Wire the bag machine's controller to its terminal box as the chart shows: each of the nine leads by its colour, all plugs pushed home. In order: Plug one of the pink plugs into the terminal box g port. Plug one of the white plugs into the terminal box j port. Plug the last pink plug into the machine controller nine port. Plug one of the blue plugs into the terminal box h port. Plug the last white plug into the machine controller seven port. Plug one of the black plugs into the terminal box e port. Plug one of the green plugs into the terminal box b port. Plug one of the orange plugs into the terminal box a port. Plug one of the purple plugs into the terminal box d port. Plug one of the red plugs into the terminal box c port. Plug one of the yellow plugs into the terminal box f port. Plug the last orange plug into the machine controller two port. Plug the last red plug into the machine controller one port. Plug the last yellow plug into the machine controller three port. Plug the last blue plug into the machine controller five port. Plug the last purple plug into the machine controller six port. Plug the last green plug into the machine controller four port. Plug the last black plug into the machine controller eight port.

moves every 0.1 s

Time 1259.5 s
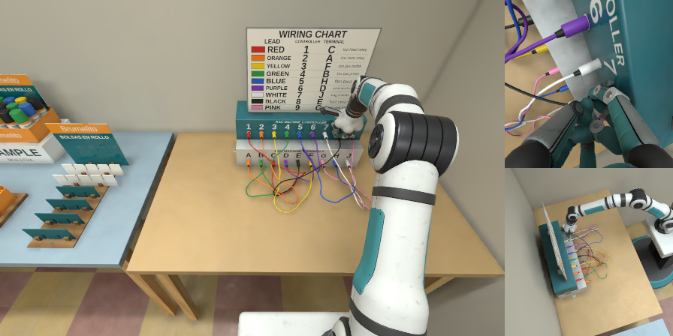C545 R587645434501596529596491525020t500524605i514494648m508515648r505489625l524509579e562561320 E500545

Ri506497500m505505500
Ri507497500m504505500
Ri506498501m501501500
Rt500503493i501500501m499499500
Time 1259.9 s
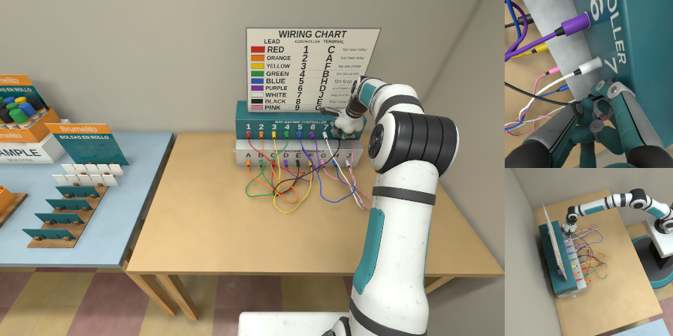C545 R587645434501596529596491525024t500525604i520491648m512520648r504489625l523510579e562561320 E500545

Ri498502501
Ri494504500
Ri497503499m500499500
Ri498502498
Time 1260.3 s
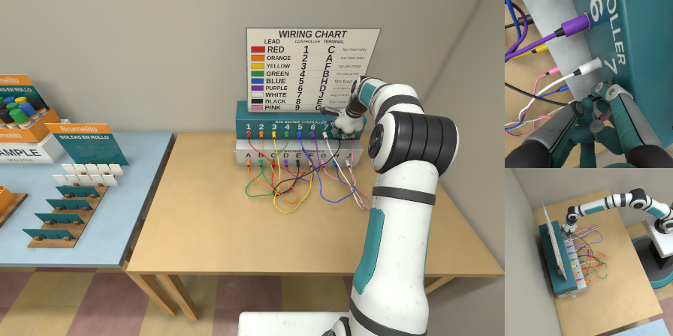C545 R587645434501596529596491525023t500525604i519493649m511519648r505489625l524510579e562561320 E500545

Rt500503494
Rt500503495i501501498
hold
R501499496i502500499
R500499493i502500501
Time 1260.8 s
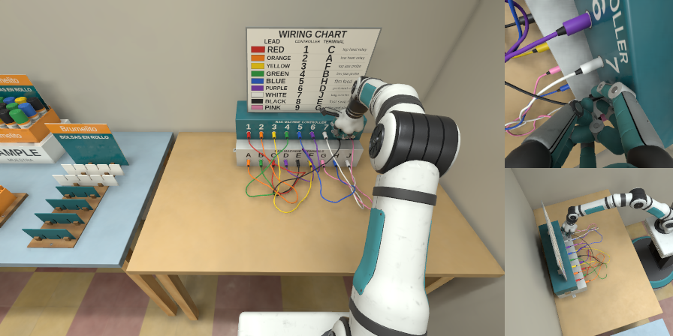C545 R587645433501596529596491525023t500524606i520493646m511518648r505489625l524509579e562561320 E500545

R500499491t500504494i501499502
R500500490i500500502
R500502492i499500501
R500503494i497500499
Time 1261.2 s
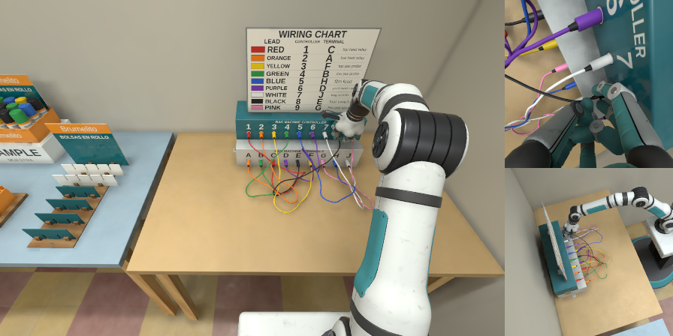C545 R587646430501596529596491525023t500525606i521492649m511518648r505489625l523509579e561558317 E500545

R501503497t500503494i496501498
R501502498t500503494i495501497
Ri496502498
Ri499502499
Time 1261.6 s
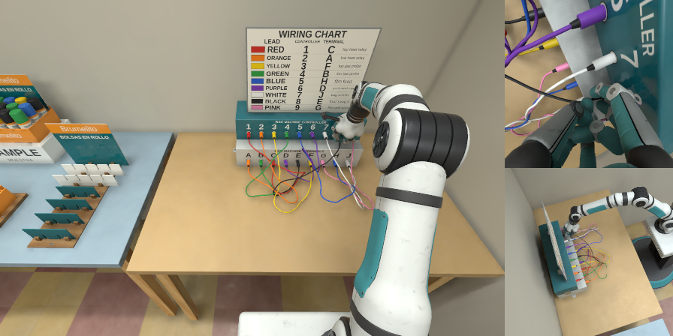C545 R587647430501596529596491525023t500525606i516493646m511518648r505489625l523509579e561558317 E500545

R500499499i502501501
Ri504500503
Ri506499503
Ri507499504
Ri506499502
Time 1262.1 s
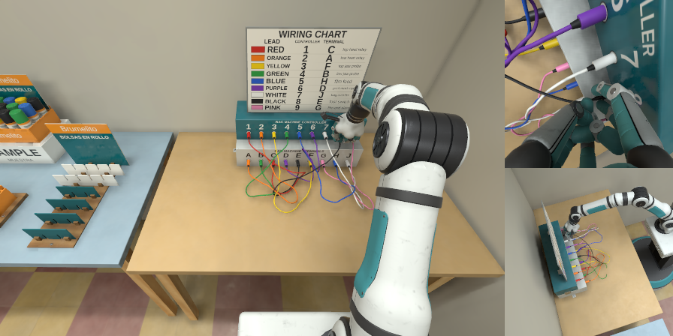C545 R587647430501596529596491525023t500525605i522492650m511518648r505489625l523509579e561558317 E500545

hold
Ri500501498
Ri496501498
Ri495501498
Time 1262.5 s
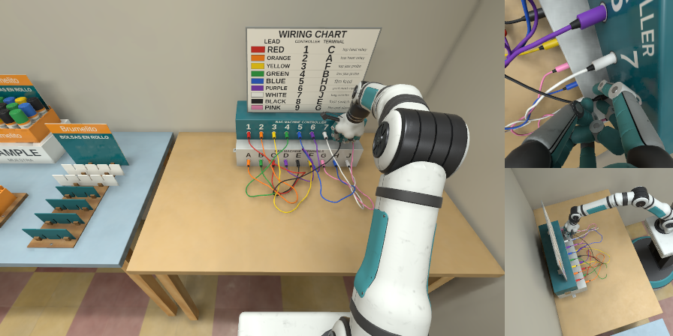C545 R587647430501596529596491525023t500525606i522492649m511518648r505489625l523509579e561558317 E500545

R500499497i492502497
R499499495i491503496
Ri496501498
Ri502500500m501500499
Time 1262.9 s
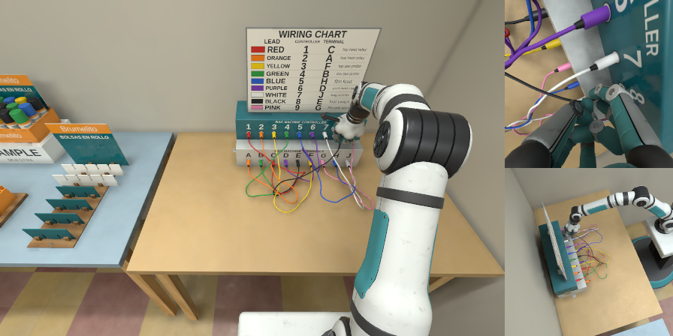C545 R587647429501596529596491525023t500524608i515494646m511518648r505489624l524509578e561557316 E500545

Ri505499501
Ri504499501
Ri503500501
hold
Ri496502500m497495499
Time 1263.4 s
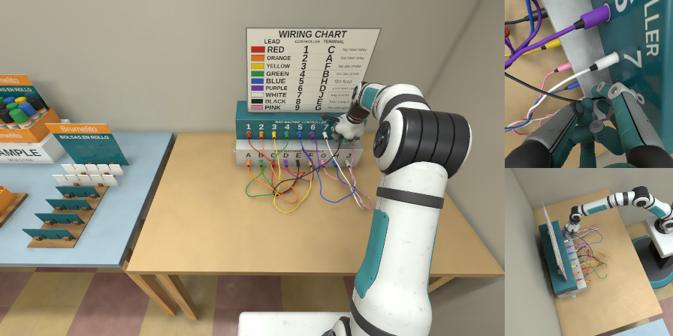C545 R587647429501596529596491525023t500525606i520493647m512518647r505489625l523509579e561557316 E500545

hold
Rm498495500
hold
Ri497502499
Ri496502498
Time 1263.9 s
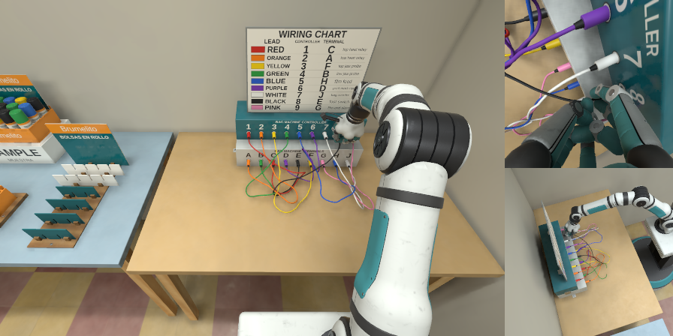C545 R587647429501596529596491525020t500525606i516494647m510514647r505489625l523509579e561557316 E500545

Ri496503498m500498499
Rt500503494i496503497m499498499
Rt500503493i498503498m499497498
Rt500503494
Ri500503499m500496498
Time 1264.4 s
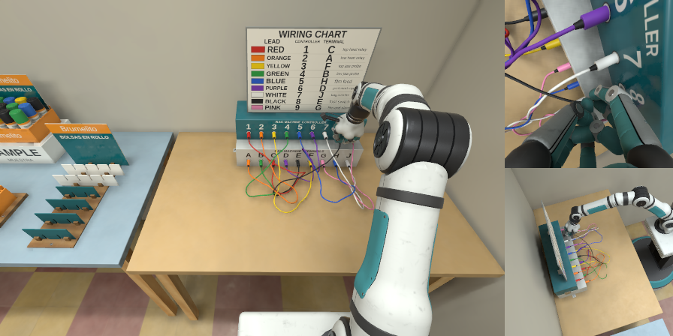C545 R587647429501596529596491525019t500525605i514495646m509514646r505489625l524510579e561557316 E500545

Ri501503500
Rt500503494i503503500
hold
R501500499
hold
R500500501
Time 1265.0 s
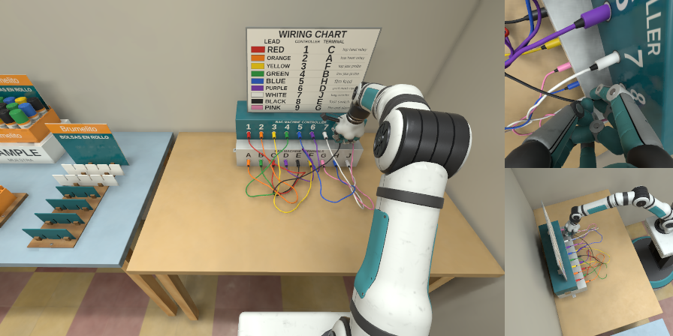C545 R587647429501596529596491525019t500525605i516495646m510513646r505489625l523510579e561557316 E500545

R500500502
R500499502
hold
R501499501
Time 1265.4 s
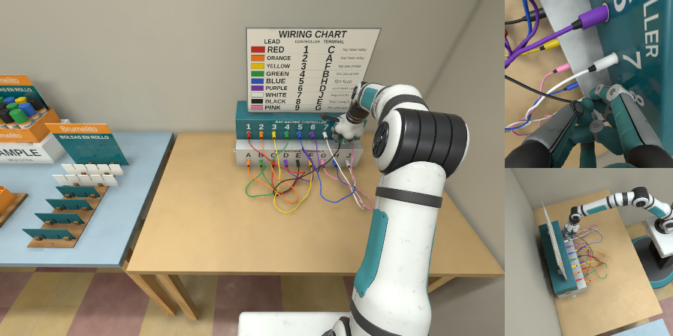C545 R587647430501596528596491525018t500525606i515495645m508512646r505489625l524509579e561558317 E500545

hold
hold
R500498500
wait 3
Ri506498500m504505500
Rt500503494
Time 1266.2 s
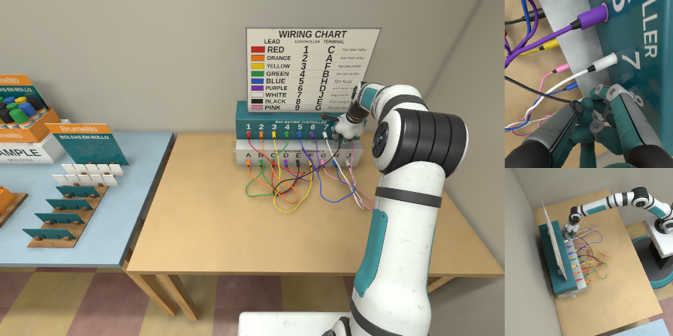C545 R587647430501596529596491525018t500525606i516494645m507512645r505489625l524509579e561558318 E500545

Ri506498500m504505500
Rt500503494i507499499m504505500
Rt500503494i507500500
Ri507500500m501502500
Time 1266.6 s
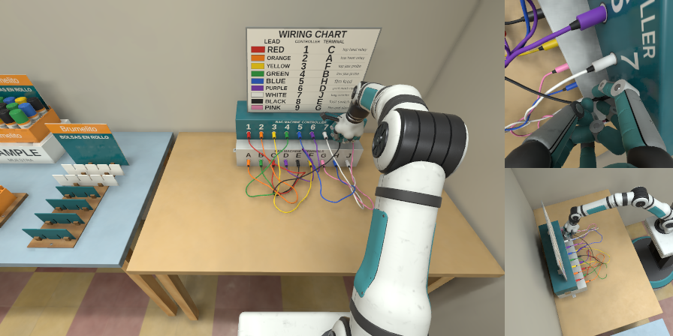C545 R587647430501596529596491525023t500525605i523492644m512518645r505489625l523510579e561558317 E500545

Ri503501501
Rt500503494i498500501
Rt500503494i496500501
Rt500503495i495500500
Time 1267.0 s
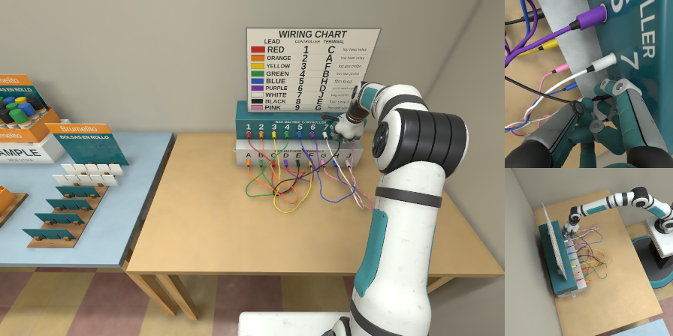C545 R587647430501596529596491525023t500524606i524492646m512519645r505489625l524509579e561558317 E500545

Ri495501499
Ri493502499
Ri493502498
R500499496i495502499
